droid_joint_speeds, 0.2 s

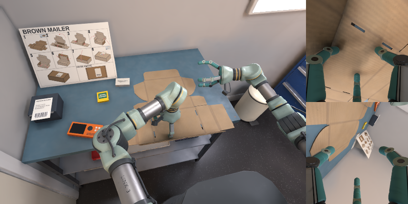R joints 60 30 -41 56 -83 73 89, 700 -141 929, 36 90 -26, 9 25 96, 120, tips 0 -68 147, 58 34 147, -59 34 147. L joints 76 21 -78 92 -145 119 86, 522 75 819, 2 0 -100, 53 85 1, 97, tips 0 57 146, 49 -28 146, -49 -28 147. Torso joints 286. Base. Camera 157 260 1544, 57 -16 -81, -22 -97 4

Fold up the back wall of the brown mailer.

[-0.23, -0.06, 0.08, -0.18, 0.13, -0.03, -0.36, 0.15, 0.000, 0.000, 0.000, 0.000, 0.000, 0.000, 0.000, 0.000, 0.000, 0.00, 0.08, -0.07, 0.35, -0.20, -0.12, 0.31, 0.31, 0.000, 0.000, 0.000, 0.000, 0.000, 0.000, 0.000, 0.000, 0.000, 0.002, 0.000, 0.000, 0.00]
